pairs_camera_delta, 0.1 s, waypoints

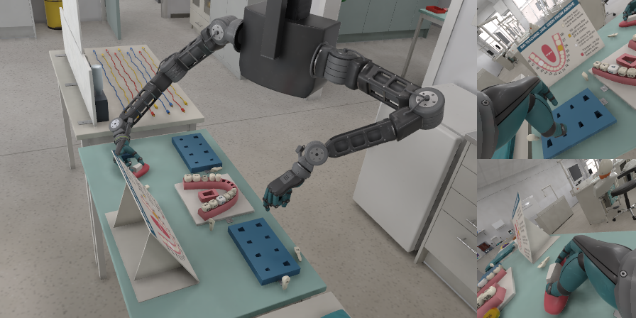R -415 29 1780, 74 65 -16, -53 43 -73, 29, tips 15 16 125, 15 77 126, 6 44 74, -10 40 66. L 123 153 1441, -9 83 55, 90 -17 40, 28, tips 15 -17 124, 15 -77 125, 6 -43 74, -10 -40 66. Base. Camera 1082, 9 -83 -55

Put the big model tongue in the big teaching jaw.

R: position x=-1 y=-1 z=-1 rotation rx=-0.1 ry=+0.3 rz=+0.7 grip=-9 thumb thumb_x=+0 thumb_y=+6 thumb_z=+0 index index_x=+0 index_y=-8 index_z=+0 middle middle_x=+0 middle_y=+0 middle_z=+1 ring ring_x=+0 ring_y=+0 ring_z=+0 | L: position x=+0 y=+1 z=+0 grip=+1 thumb thumb_x=+0 thumb_y=+0 thumb_z=+0 index index_x=+0 index_y=+1 index_z=+0 middle middle_x=+0 middle_y=+0 middle_z=+0 ring ring_x=+0 ring_y=-1 ring_z=-1
